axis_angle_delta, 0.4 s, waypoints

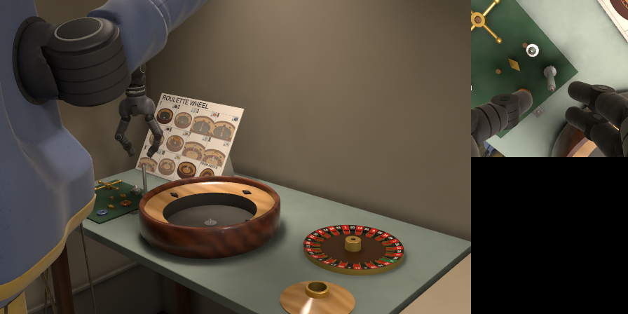R 767 -37 165, 1 -2 -100, 23 -97 2, 37, tips 0 -30 176, 15 29 178, -15 29 178. Base. Camera -903 -731 716, 93 22 -31, 22 -98 -3

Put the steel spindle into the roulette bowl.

position: 0.1 0.1 -3.3; gripper: 4.0; thumb: 0.0 -0.2 0.0; index: 0.0 0.2 0.0; middle: 0.0 0.2 0.0
base: 0.0 0.0 0.0
